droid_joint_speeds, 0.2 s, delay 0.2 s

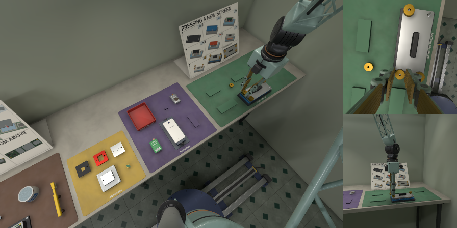R joints -33 44 108 0 28 39, 652 404 65, 0 0 -100, -9 -100 0, 27. Torso joints 155. Base. Camera 19 261 742, 28 36 -89, 79 -61 0

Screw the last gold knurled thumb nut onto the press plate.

[-0.15, 0.01, -0.24, 0.01, 0.22, 0.14, 0.77, 0.000, 0.000, 0.000, 0.00]
